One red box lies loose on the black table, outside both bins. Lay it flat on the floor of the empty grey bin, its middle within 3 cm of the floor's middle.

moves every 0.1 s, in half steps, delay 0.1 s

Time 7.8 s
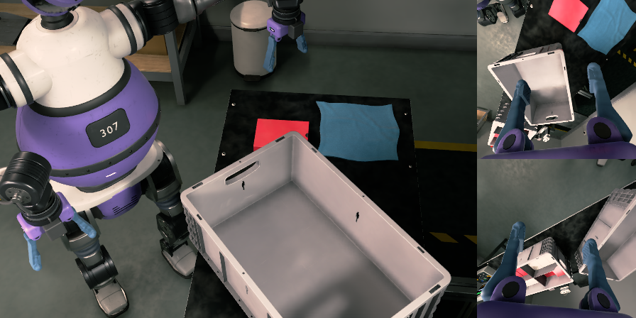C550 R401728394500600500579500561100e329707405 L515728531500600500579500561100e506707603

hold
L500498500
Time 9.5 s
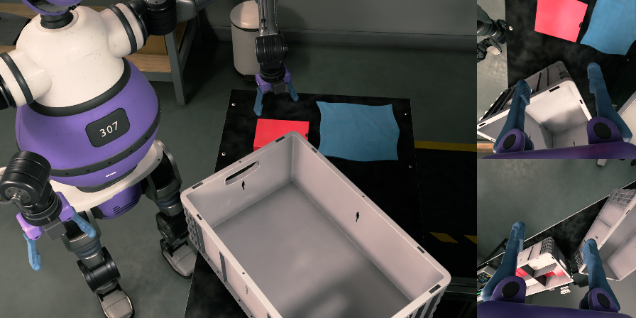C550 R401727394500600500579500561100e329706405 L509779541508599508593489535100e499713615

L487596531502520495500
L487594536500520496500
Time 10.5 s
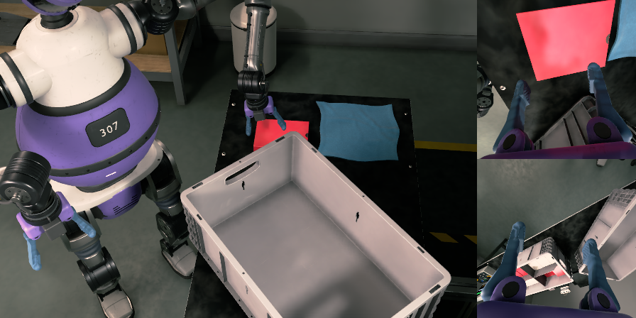C550 R401727394500600500579500561100e329706405 L502829565520598502598481497100e497715617

L491530536496512500500
L495514519497506499500
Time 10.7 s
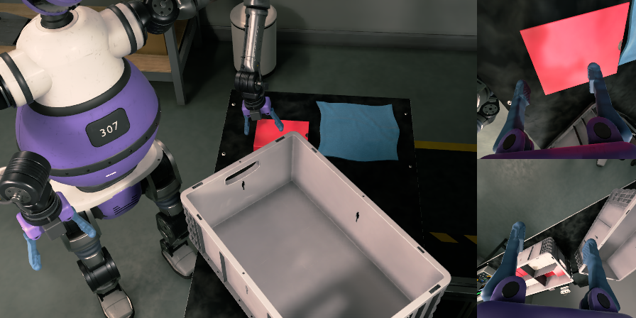C550 R401727394500600500579500561100e329706405 L500835571520598499597480490100e497716618

L500504506
hold
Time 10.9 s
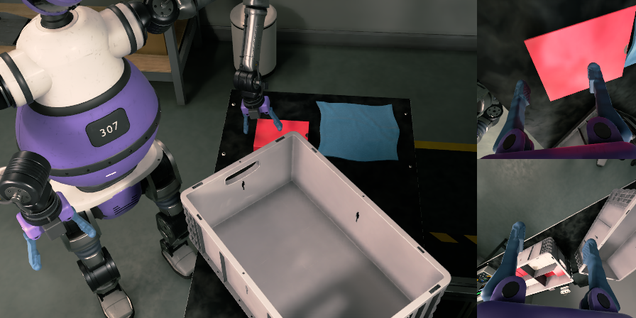C550 R401727394500600500579500561100e329706405 L500837573521598497597479488100e497715618

hold
L500500500
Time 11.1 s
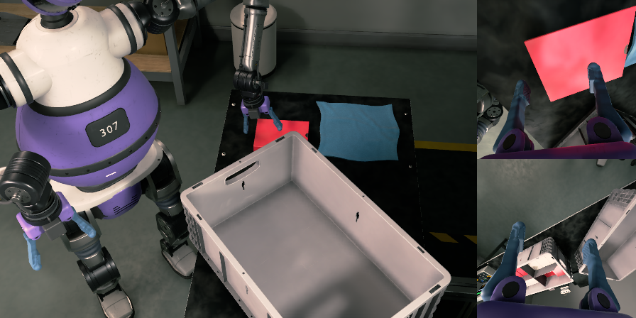C550 R401727394500600500579500561100e329706405 L500837573521598497597479488100e497715618

hold
L498506501
L494520502
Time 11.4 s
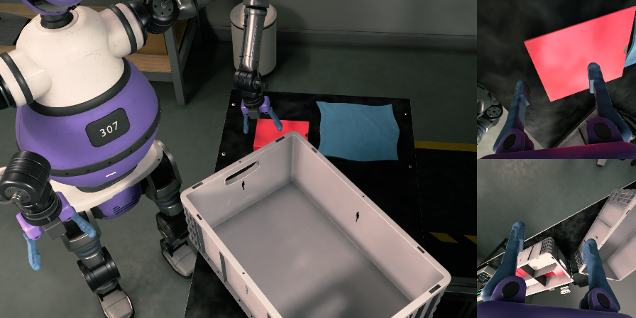C550 R401727394500600500579500561100e329706405 L500837573521598497597479488100e497716618

L492528501
L496530502
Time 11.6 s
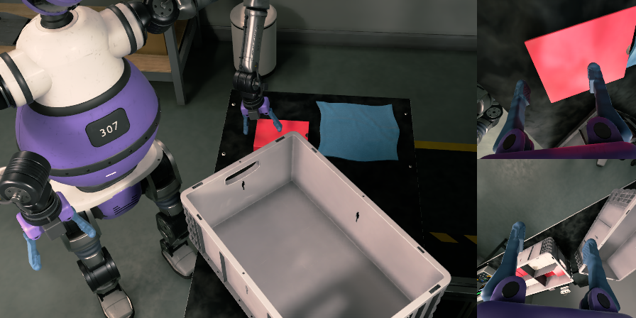C550 R401727394500600500579500561100e329706405 L499839574521598497597479488100e498717617

L498526501
L498520501
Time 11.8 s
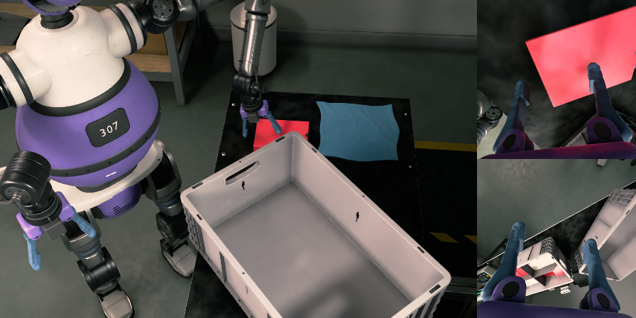C550 R401727394500600500579500561100e329706405 L499842574521598497597479488100e499719615

L498514501501500502500
L498514501
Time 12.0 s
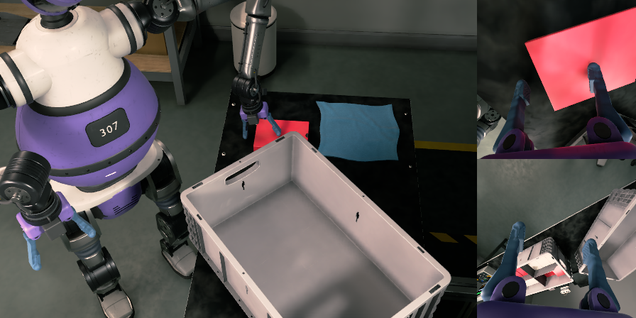C550 R401727394500600500579500561100e329706405 L499843574522598497597478488100e499721614

hold
hold
